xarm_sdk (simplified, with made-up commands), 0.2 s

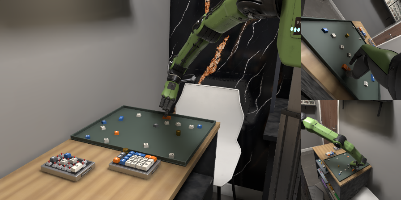R -12 -624 34, 17 -17 -97, 77 63 3, 13, tips 15 27 124, 15 66 125, 7 44 74, -10 40 66. Base. Camera 830 326 500, -59 -75 -31, -79 62 1
arm.set_servo_cartesian([-12.2, -623.7, 33.5, 178.4, 13.7, 129.1])
arm.set_gripper_position(113)
arm.move_thumb(14.7, 27.1, 124.2)
arm.move_index(15.2, 66.1, 125.1)
arm.move_middle(6.7, 43.7, 74.0)
arm.move_ring(-10.0, 40.4, 65.9)
base.move(0.0, 0.0, 0.0)

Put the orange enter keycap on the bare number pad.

arm.set_servo_cartesian([-12.3, -624.3, 25.3, 179.0, 14.5, 128.2])
arm.set_gripper_position(114)
arm.move_thumb(14.9, 27.1, 124.1)
arm.move_index(15.1, 66.3, 125.1)
arm.move_middle(6.6, 43.7, 73.7)
arm.move_ring(-10.0, 40.3, 65.4)
